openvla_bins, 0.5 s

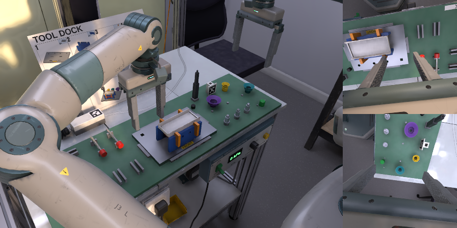R 271 -201 912, -2 76 65, -61 -52 60, 128. L -65 14 760, -1 76 65, -79 39 -47, 72. Base. Camera 1485, 2 -76 -65

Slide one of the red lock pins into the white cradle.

128 128 128 128 128 128 255 80 160 140 127 127 129 60 128 128 128
